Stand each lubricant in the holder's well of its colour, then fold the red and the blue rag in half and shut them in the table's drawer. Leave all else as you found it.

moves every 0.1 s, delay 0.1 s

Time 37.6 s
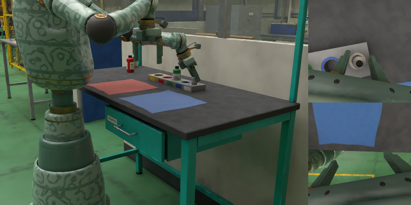C516 R492553576500600500575500434110e456517516 L554586653546588508517500402045e467530687

L490457517500498500500
L482468532500497500504
L476484544500496500500
L474496550500495501500
L472502551500495501500
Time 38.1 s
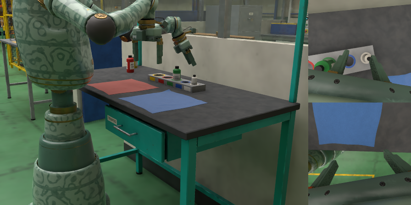C516 R492553576500600500575500434110e456517516 L548568664547588509521499402050e465533702

L472503552500495501505
L472503552500495500500e474509543
L471503552501494500503
L471503552501494501500
L471503552500495501503
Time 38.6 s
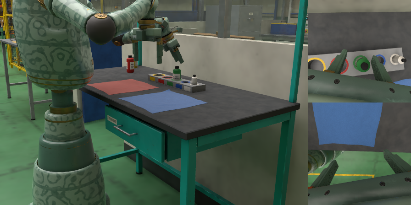C516 R492553576500600500575500434110e456517516 L534569691546588514530499405058e452540724

L472503552500495501500
L472503552500495501503
L472503551500495500500
L472503551500495500503
L471502551500495500500
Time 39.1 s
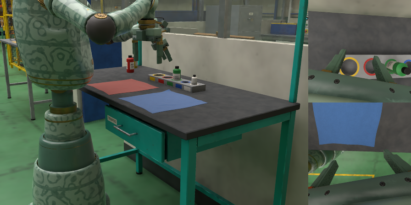C516 R492553576500600500575500434110e456517516 L520571718544588518538499408064e435539744

L472502550500495501503
L472502551500495501500
L472503551500495500503
L472503550500495500500
L472502550500494500500
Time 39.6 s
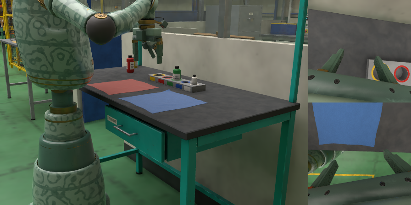C516 R492553576500600500575500434110e456517516 L506572745542588521546499411073e416528760

L472502551500494501500
L471502552500495501505
L471502551500495500500
L471502550501495500503
L472502549501495500500
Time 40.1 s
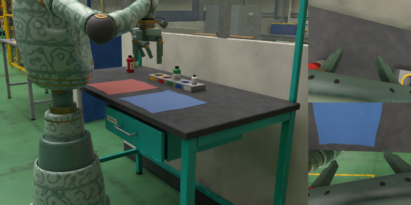C516 R492553576500600500575500434110e456517516 L492573772539588525554499416078e401506770

L473502549500495500503e509443500
L473501550499495500500e504462497
L472501551500495500503
L471502551500495500500
L472500550500495500503
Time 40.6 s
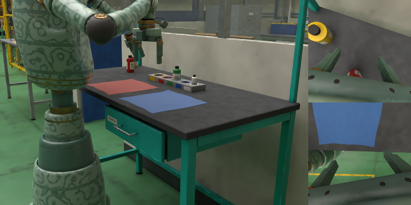C516 R492553576500600500575500434110e456518516 L478575799537588528561499421087e403480770

L473501548500495500500
L475502544501496501500
L481502533501497501500
L487501522500498500500
L494500511
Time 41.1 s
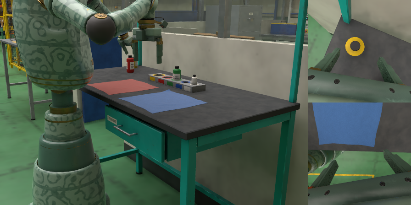C516 R492553576500600500575500434110e456518516 L466576823535588531567500426090e401483770

hold
L499500500
hold
hold
L503502502
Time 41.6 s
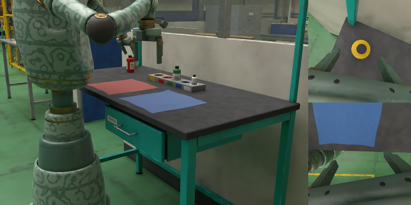C516 R492553576500600500575500434110e456518516 L464576825535588531568500427090e401484771

L507506505
L511513509
L514519512501500500500
L513523511
L510524508
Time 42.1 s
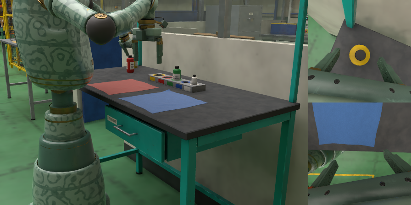C516 R492553576500600500575500434110e456518516 L469581829535588532568500426090e401497771

L505520504
L502514501501499500460
hold
L500501500500500500500
hold
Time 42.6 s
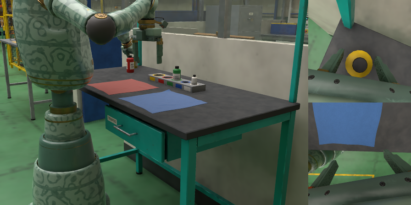C516 R492553576500600500575500434110e456518516 L471590831534588533568500427058e404511768

hold
hold
L500498500500500500494
L500491500
L500482499
L500468497
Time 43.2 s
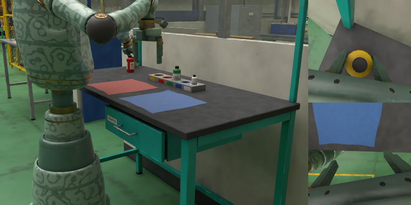C516 R492553576500600500575500434110e456518516 L472589831534588532568500427056e404511768

L502456492
L506451482500501500500
L510455472500502500500
L514467461
L517478453499502500500
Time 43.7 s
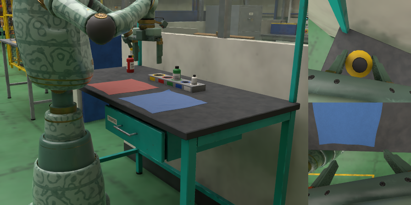C516 R492553576500600500575500434110e456517516 L474568824535588533567501426056e401487771

L519490449499503500500
L520497447499503500500
L521502447500503500500
L520505448500503500500
L518505452499503500500
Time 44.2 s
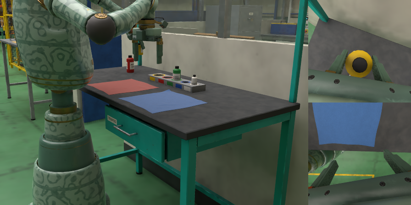C516 R492553576500600500575500434110e456517516 L483563798535588531564501423056e403476769

L517504456499503499500e502527504
L516503461e509515502
L514503462500501499500e522495498
L516504459500502500500
L519504455500503500500
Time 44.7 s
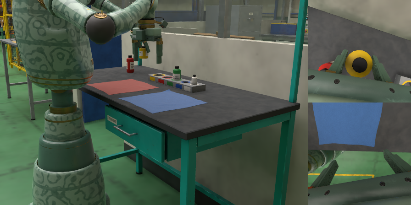C516 R492553577500600500575500434110e456517516 L491566776537588530562501421056e408483770

L519505450499503500500
L519505448499503500500
L519505448499503500500
L519505448500503500500
L519506449500503500500
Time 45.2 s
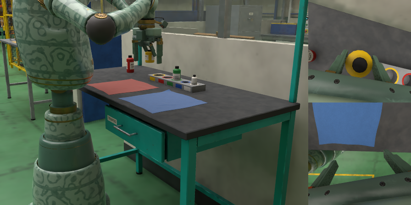C516 R492553576500600500575500434110e456517516 L500569753538588528558501419056e432473762

L518507452500503500500
L518509454499503500500
L516512459
L514516463500502500500
L509517475e525509476
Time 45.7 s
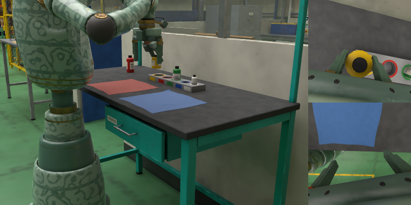C516 R492553576500600500575500434110e456517516 L510574725539589526554501416056e454473746

L505516487500501499500e518502480
L501509497e510498487
L500503500
hold
hold
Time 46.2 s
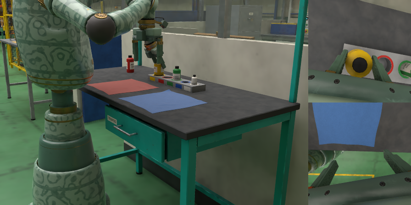C516 R492553576500600500575500434110e456517516 L512581717540588525553500415056e462475737

L500498500500504500500
L500498499500508500500
L499498499500512500500e491502512
L499498498500516500500
L500498498500518500500e487503516
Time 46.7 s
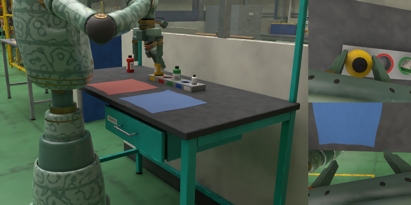C516 R492553576500600500575500434110e456517516 L513581717542588521544501410056e460475740

L501497498500519500500
L500498498500519500500
L500498498500518500500
L500499498500518500500
L500499498500518500500
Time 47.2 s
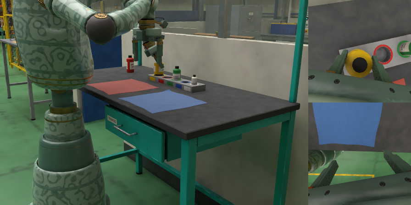C516 R492553576500600500575500434110e456517516 L513580716547588506511501401056e455475746

L499499498500518500500
L499499498500518500500
L499499498500514500500
L499499498500510500500
L500499499500505500500
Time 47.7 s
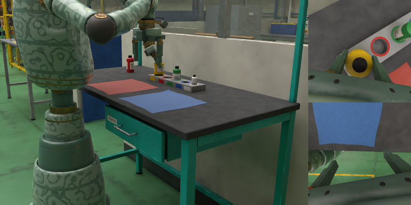C516 R492553576500600500575500434110e456517516 L513580715546588491480501402056e453473747

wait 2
L499499500500500500500
hold
L499501499
L499503498
L500504499
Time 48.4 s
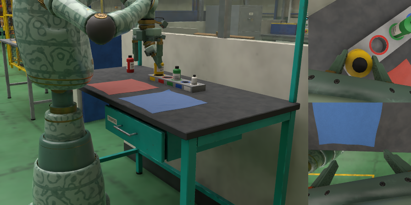C516 R492553576500600500575500434110e456517516 L513580715546588489475500403056e454473746

L500504500
L499504500
L499504499
hold
L499501500
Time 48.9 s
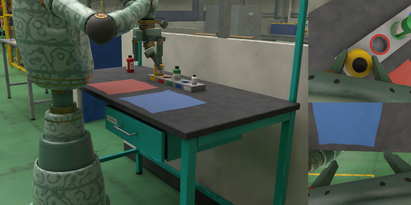C516 R492553576500600500575500434110e456517516 L513583714546588489475501403056e454475747

hold
hold
L500504500e504503497
L500510500e508504493
L500512500e513502487
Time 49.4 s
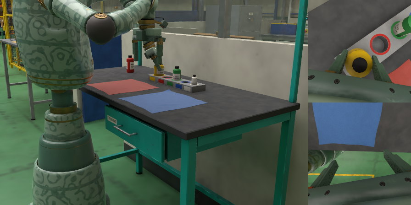C516 R492553576500600500575500434110e456517516 L513584714546588489476500403056e455476746

L499512500e516498482
Le512495485
L499502500500500500517
hold
hold
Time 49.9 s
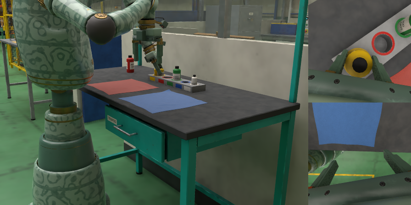C516 R492553576500600500575500434110e456517516 L513589714546588489475500403057e460476740

hold
L499498500
L498493500
L497486501500500500505
L494474502
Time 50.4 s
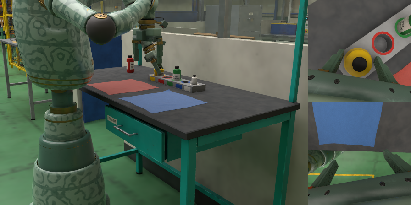C516 R492553576500600500575500434110e456517516 L513588714546588489475500403073e460475741

L491463503500500500504e485466502
L489457503e479463504
L488459503e478466503
L491469502e483473500
L494480502e489483499
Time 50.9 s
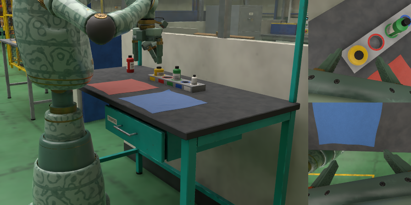C516 R492553576500600500575500434110e456517516 L508570716546588489475500403082e451459742

L497490501e495493499
hold
hold
hold
L501499501
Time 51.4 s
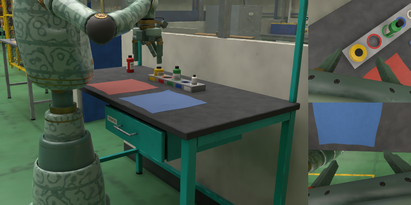C516 R492553576500600500575500434110e456517516 L507564716546588489475500403082e448455742

L502497503500499499500
L505493508501496497500
L508489515501493494500
L511484522502491492500e481506519
L512480528502488491500e476509523
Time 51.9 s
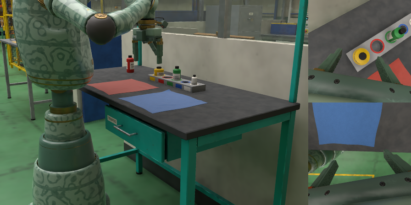C516 R492553576500600500575500434110e456517516 L510561721551585493482503402082e446455745

L512477535503485490500e472511525
L509474541503482490500e468515527
L505472546503480490500e464520528
L499472550502478490500e460526528
L492474553502477491500e458532526
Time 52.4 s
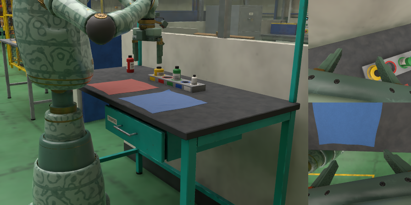C516 R492553576500600500575500434110e456517516 L515548741564575515514508401082e430461758

L485477554501475493500e458539523
L477482553500475496500e458544519
L470488550498475499500e461548514
L464494547497477502500e463552509
L459501543496479505500e467555503
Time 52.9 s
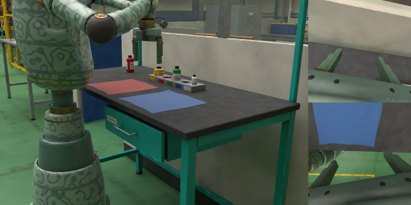C516 R492553576500600500575500434110e456518516 L505539769557571541555504416082e408482770

L455508537494482509500e473557497
L454515529492486512500e480557492
L456521520491492514500e486556487
L458525513489497515500e491552484
L462527505488502515500e497548482
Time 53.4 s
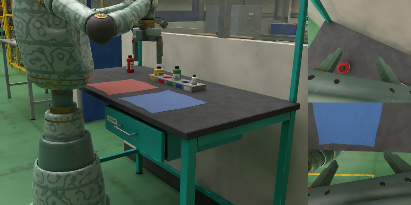C516 R492553576500600500575500434110e456517516 L482546785532585541572506431082e395512768

L467528498487506514500e501544480
L474526493488508511500e504539479
L480524491489509508500e506533480
L484521491490509506500e507528482
L489517491492509505500e507521485
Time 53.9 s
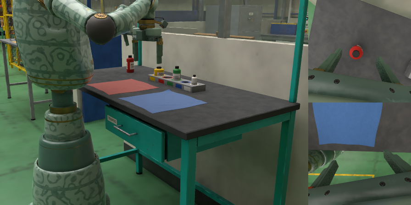C516 R492553576500600500575500434110e456517516 L468559783518597518561504421082e394535757

L493513493494507503500e506514489
L496508495496504502500e504509493
L497504497
L499501499
hold
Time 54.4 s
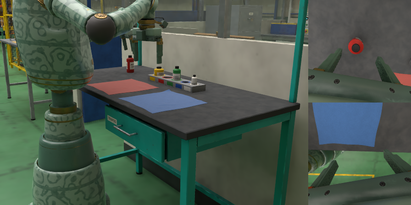C516 R492553576500600500575500434110e456518516 L465564780515598509554500416082e397543752

hold
L500506502e499500499
L501514505e499503497
L502525509
L504533510
L503536508
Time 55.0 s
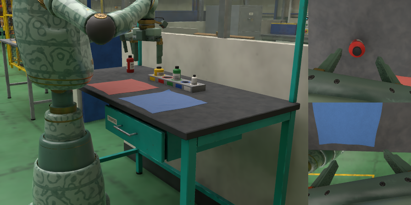C516 R492553576500600500575500434110e456518516 L465570782514599509554500416082e397545750

L502534505501501500500
L500528503
L500519501501500500461
L500509500
hold
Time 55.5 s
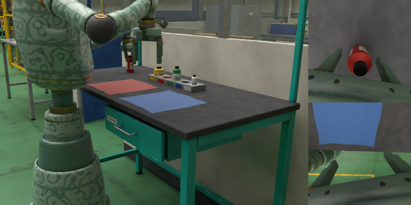C516 R492553576500600500575500434110e456517516 L466586785514599509553500415074e400551743

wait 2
L499499500500500500495
hold
L501493498e503500500
L503486495500501500500e504499501
L510480484500503500500
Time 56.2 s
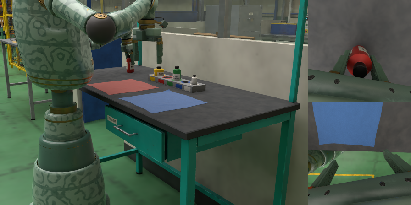C516 R492553576500600500575500434110e456517516 L466586785514599510554501416047e400551742

L518477473500506500500
L524478464500508500500
L527480460499508500500
L528483457499509500500e517495505
L529485457499509499500e517490509
